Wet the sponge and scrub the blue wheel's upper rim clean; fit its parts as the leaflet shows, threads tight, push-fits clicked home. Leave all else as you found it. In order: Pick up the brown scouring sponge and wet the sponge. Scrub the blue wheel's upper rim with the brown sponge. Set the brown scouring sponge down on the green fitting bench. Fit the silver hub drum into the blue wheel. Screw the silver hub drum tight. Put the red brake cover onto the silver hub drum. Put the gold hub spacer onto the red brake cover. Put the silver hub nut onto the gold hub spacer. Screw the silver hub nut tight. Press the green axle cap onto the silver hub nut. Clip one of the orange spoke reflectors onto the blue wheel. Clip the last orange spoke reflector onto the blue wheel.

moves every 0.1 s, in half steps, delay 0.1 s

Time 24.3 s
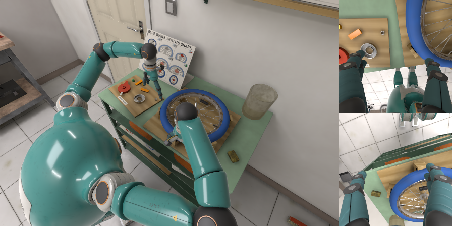C551 R513661333500600501440500580126t500425646i512574647m488574647e523606259 L476663424499600500561501421126t500575645i512426647m488426647e410622452

hold
R500494500e506504500 L500492500
R500478500e512506502 L500476500e506504502
R500460498502500498500e514500502 L498460500502500498500e512502500
R500450498e512490504 L498450500e508486496
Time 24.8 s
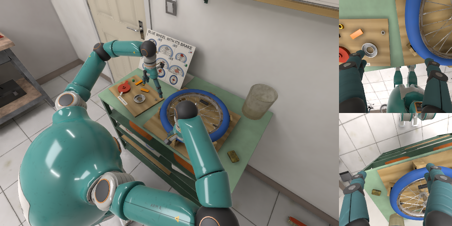C551 R513656333501600501440500580126t500425646i512574647m488574647e525607259 L476657424500600501561501421126t500575645i512426647m488426647e411622452

R498444500e508480506 L500440498e506470492
R498454500e506478506 L500456498500500500500e504472492
R500458500e504478506 L500460500e500470490
R502464502e502478506 L500464502e498470490
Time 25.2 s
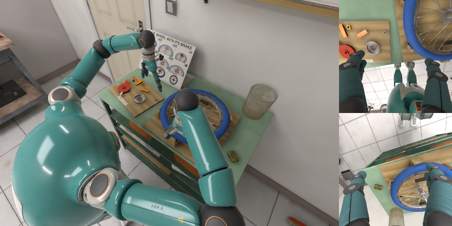C551 R513645333501600502440499580126t500425646i512574647m488574647e526602260 L476646423500600501561501421126t500575645i512426647m488426647e412615450

R502480502e504486506 L502480502498500502500e498480490
R502498502498500502500e508506506 L502502502
hold
R500506500 L500508500500500502500
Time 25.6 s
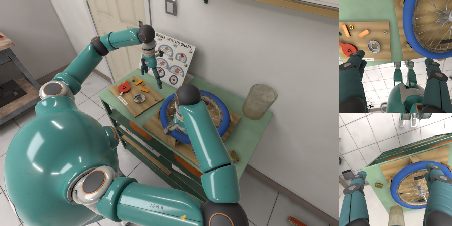C551 R513643333500600500440500580126t500425646i512574647m488574647e527602262 L476645424499600500561501421126t500575645i512426647m488426647e412613449

hold
hold
R522506501500496500500 L488490510e484488504
R550516506500492500500t500504500i500496500m500496500 L475484521e466472507
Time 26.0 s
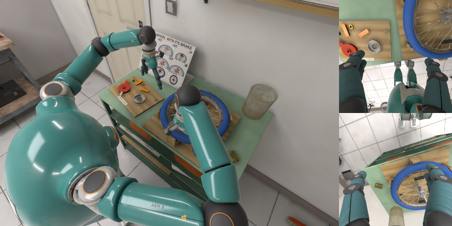C551 R515643333500600501439500579126t500425646i512574647m488574647e527602261 L475644424499600501561501421126t500575645i512426647m488426647e410612449

R578524508500480500500t500512500i500488500m500488500 L457474535e440454510
R600532511500466500500 L439466546e420444510
R614536511500456498500t500510499i500490499m500490499 L428456554e408446507
R618538512500450498500t500507500i500489500m500489500 L426456558500500498500e416466503
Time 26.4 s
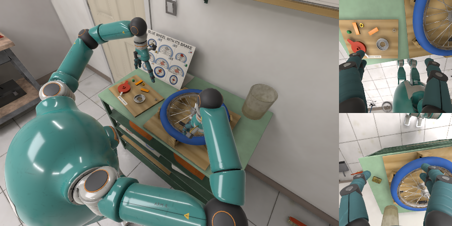C551 R536650336500600500422500563106t500438646i512561647m488561647e529607263 L463636434499600501561501421126t500575645i512426647m488426647e394601451

R620538514500446498500t500506500i500489500m500489500 L428458556e424480502
R622542514500446498500t500506500i500488500m500488500 L434464552
R624536514502446498500t500506500i500489500m500489500 L451466539
R620542514502446498500t500507500i500488500m500488500 L467482525500500500500
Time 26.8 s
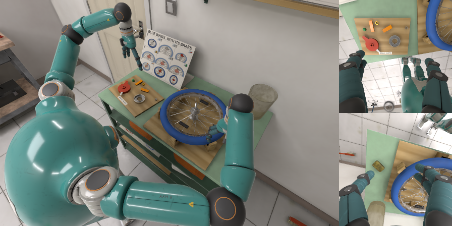C551 R562659338499600500404499527084t500445646i512547647m488547647e532613271 L449628445500600500561500421126t500575645i512426647m488426647e380598451

R618548514502446498500t500508500i500488500m500488500 L484490514
R606558513500446496500t500509500i500495500m500495500
R568582508500448496500t500509500i500495500m500495500
R528602505500454498500t500509500
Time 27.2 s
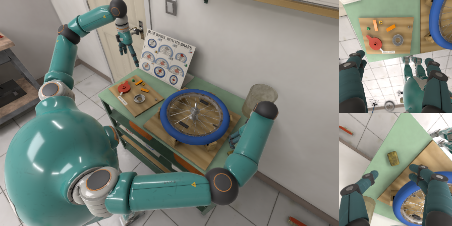C551 R583673340499600500401499487065t500456646i512537647m488537647e533621285 L447627447500600500561500421126t500575645i512426647m488426647e378598451

R508590502500466498500t500504500i500499500m500499500
R502560502502478498500t500506499i500493499m500493499
R500528502502490498500t500503500i500499500m500499500 L500500500
R498508502t500507499i500495499m500495499
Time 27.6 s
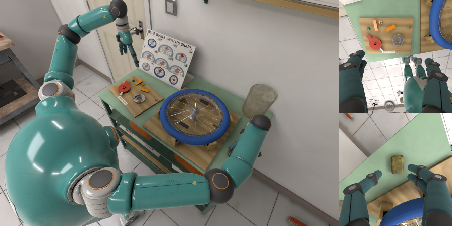C551 R584687340500600500405500469053t500462645i512533646m488533646e534628285 L447627446500600500561500421126t500575645i512426647m488426647e378598451

Rt500501500i500502500m500502500
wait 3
Ri500501500m500501500
hold
hold
R496516500500502500500
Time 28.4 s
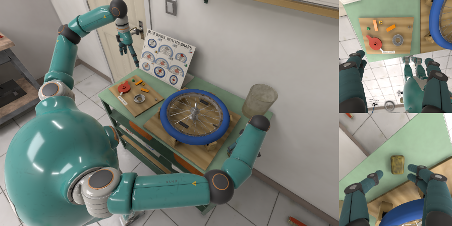C551 R584687341500600500405500469054t500464645i512534646m488534646e534628285 L447627446500600500561500421126t500575645i512426647m488426647e378598451

R492532500500506500500
R492540500
R494536502
R496524500
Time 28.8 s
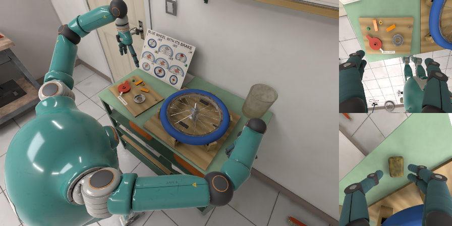C551 R583694341500600500404500472054t500464645i512535646m488535646e534631284 L447627446500600500561500421126t500575645i512426647m488426647e378598451

hold
hold
hold
R500504500
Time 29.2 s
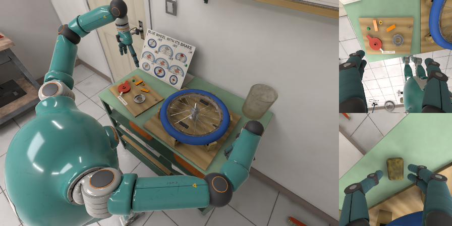C551 R582696341500600500404500472054t500464645i512535646m488535646e534632284 L447627446500600500561500421126t500575645i512426647m488426647e378598451

R500508500
R500510500
R500510500
R500510500
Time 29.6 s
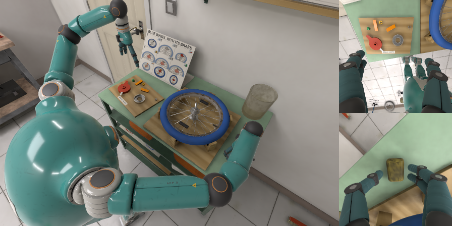C551 R582698341500600500404500472054t500464645i512535646m488535646e534633284 L447627446500600500561500421126t500575645i512426647m488426647e378598451

R500510500
R500510500
R500510500
R502510500
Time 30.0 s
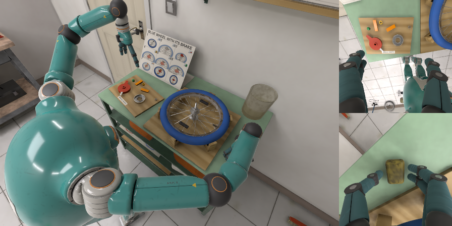C551 R582700341500600500404500472054t500464645i512535646m488535646e533634284 L447627446500600500561500421126t500575645i512426647m488426647e378598451

R502510500
R500510500
R498510500
R500500500
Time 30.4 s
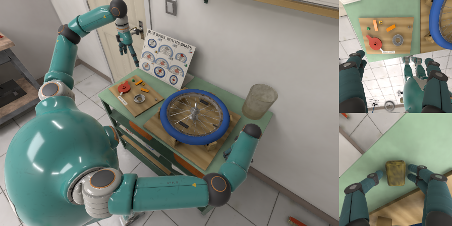C551 R583702341500600500404500472053t500464645i512534646m488534646e533634285 L447627446500600500561500421126t500575645i512426647m488426647e378598451

Ri500501501
hold
hold
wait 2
R498498502
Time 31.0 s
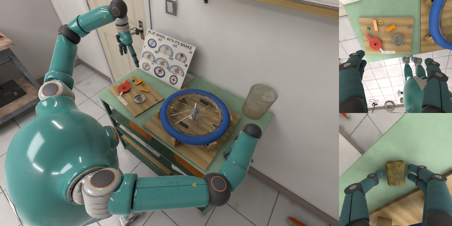C551 R583702341500600500404500472054t500464645i512535647m488535646e533634285 L447627446500600500561500421126t500575645i512426647m488426647e378598451

R498496504
hold
R500498500
R500498500t500504500i500495500m500496500
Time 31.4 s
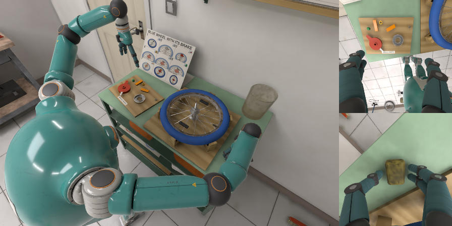C551 R582701341500600500404500472054t500464645i512535647m488535646e533634285 L447627446500600500561500421126t500575645i512426647m488426647e378598451

Rt500512500i500488500m500488500
Rt500512500i500487500
Rt500512500i500487499m500488500
Rt500512500i500488499m500488500
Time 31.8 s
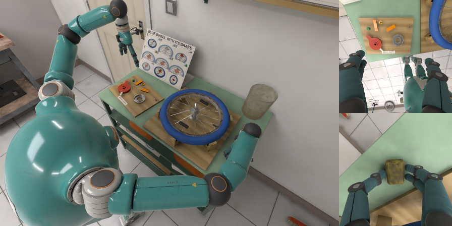C551 R582701341500600500404500472034t500474646i512525647m488525646e533634285 L447627446500600500561500421126t500575645i512426647m488426647e378598451

Rt500513496i500490497m500491498
Rt500525489i500480493m500481493
Rt500533482i500473488m500474488
Rt500527485i500477490m500478490
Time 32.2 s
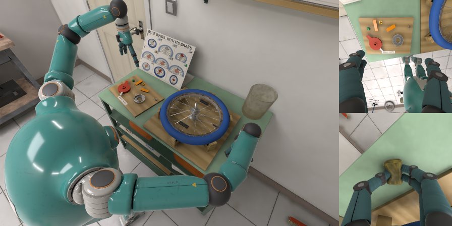C551 R582701341500600500404500472009t500488642i512513645m488514645e533634285 L447627446500600500561500421126t500575645i512426647m488426647e378598451

Rt500520490i500482492m500483493
Rt500515493i500484494m500486495
Rt500513494i500486495m500487496
Rt500512495i500487495m500488496
Rt500510496i500489496m500490496
Rt500508497i500491497m500492497
Rt500507498i500493498m500494498
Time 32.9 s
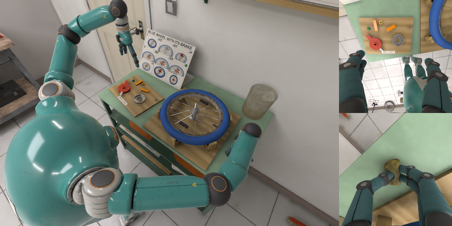C551 R582701341500600500404500472008t500488644i512513646m488513646e533634285 L447627446500600500561500421126t500575645i512426647m488426647e378598451

Rt500505498i500494498m500496498
R500494500t500503499i500496499m500497499
R500472500t500502499i500497499m500498500
R500442500m500498500
R500408500t500503499i500497499
